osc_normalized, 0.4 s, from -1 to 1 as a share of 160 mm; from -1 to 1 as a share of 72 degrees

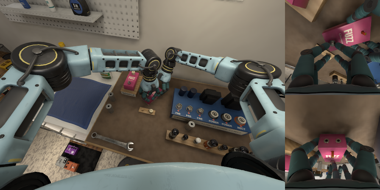R 504 -123 31, -29 35 -89, -77 -63 0, 54, tips 19 -35 131, 19 35 131, -19 35 131, -19 -35 131. L 439 -71 68, -8 -3 -100, 33 -94 0, 12, tips 19 14 131, 19 -14 131, -19 -14 131, -19 13 131. Base. Camera 125 -7 550, 56 -5 -83, -9 -100 0

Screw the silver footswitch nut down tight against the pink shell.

[0.000, 0.000, 0.000, 0.000, 0.000, 0.000, 0.30, 0.000, 0.000, 0.000, 0.000, 0.000, 0.000, 0.000, 0.000, 0.000, 0.000, 0.000, 0.000, 0.080, -0.056, -0.005, 0.002, 0.001, 0.688, 0.79, 0.000, 0.000, 0.000, 0.000, 0.000, 0.000, 0.000, 0.000, 0.000, 0.000, 0.000, 0.000, 0.000, 0.000, 0.000]
